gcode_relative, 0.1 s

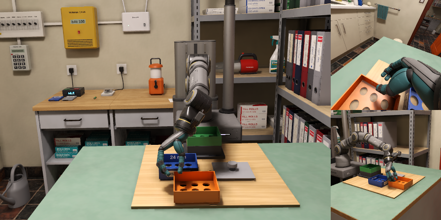R 709 -105 77, 51 15 -85, 4 -99 -15, 21, tips 13 22 105, 18 56 106, 4 56 105. Base. Camera 1548 -87 467, -97 -4 -25, -4 100 -3

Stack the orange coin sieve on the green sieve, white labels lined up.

G91 G1 X0.0 Y0.0 Z0.0 A0.0 B0.0 C0.0 S21.2
